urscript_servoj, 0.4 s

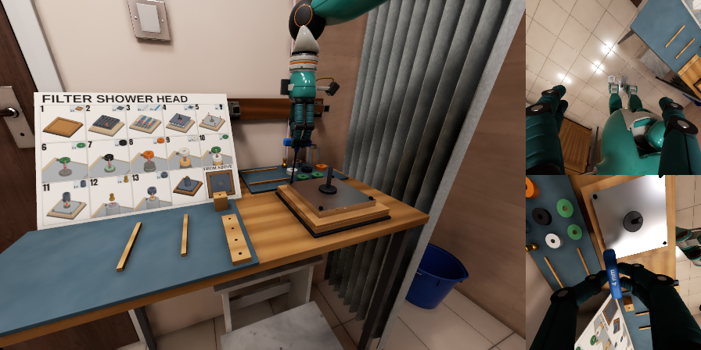R joints -31 118 29 100 113 -68 -121, 384 -482 158, 1 1 -100, -71 71 0, 10, tips 0 -14 145, 12 12 146, -12 15 146. L joints 122 78 -66 115 -53 101 -16, 342 184 389, 0 -7 -100, 4 -100 7, 126, tips 0 75 145, 12 -74 147, -12 -74 147. Torso joints 465. Base. Head -52 22. Camera 165 -73 250, 58 -73 -37, -78 -62 0
servoj([-0.5443, 2.0537, 0.5061, 1.7502, 1.9641, -1.1898, -2.1145]) # right
rq_move(234) # right
set_thumb([0.000, -0.014, 0.145]) # right
set_index([0.012, 0.012, 0.146]) # right
set_middle([-0.012, 0.015, 0.146]) # right
servoj([2.1257, 1.3684, -1.1579, 2.0145, -0.9200, 1.7680, -0.2849]) # left
rq_move(0) # left
set_thumb([0.000, 0.075, 0.145]) # left
set_index([0.012, -0.074, 0.147]) # left
set_middle([-0.012, -0.074, 0.147]) # left
set_torso([0.465])
set_base([0.000, 0.000, 0.0000])
set_head([-0.9002, 0.3828])

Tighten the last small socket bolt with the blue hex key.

servoj([-0.5466, 2.0568, 0.5057, 1.7430, 1.9682, -1.1893, -2.1206]) # right
rq_move(255) # right
set_thumb([0.000, 0.006, 0.136]) # right
set_index([0.012, 0.000, 0.141]) # right
set_middle([-0.012, -0.005, 0.137]) # right
set_base([0.000, 0.000, -0.0002])
